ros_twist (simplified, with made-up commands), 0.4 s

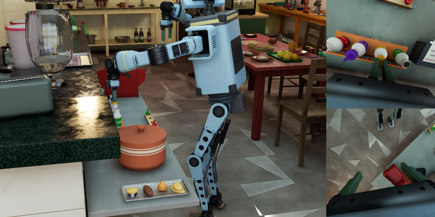R 388 -190 419, 0 1 -100, 0 100 1, 110. L 413 513 180, 0 0 -100, -58 82 0, 11. Base. Camera -724 2491 917, 37 -87 -33, -92 -39 0

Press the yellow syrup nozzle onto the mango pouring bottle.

right_twist: {linear: {x: 0.000, y: 0.000, z: 0.000}, angular: {x: 0.00, y: 0.00, z: 0.00}}
right_gripper: {position: 0.110}
left_twist: {linear: {x: -0.001, y: -0.001, z: -0.033}, angular: {x: 0.00, y: 0.00, z: 0.00}}
left_gripper: {position: 0.000}
cmd_vel: {linear: {x: 0.000, y: 0.000}, angular: {z: 0.000}}
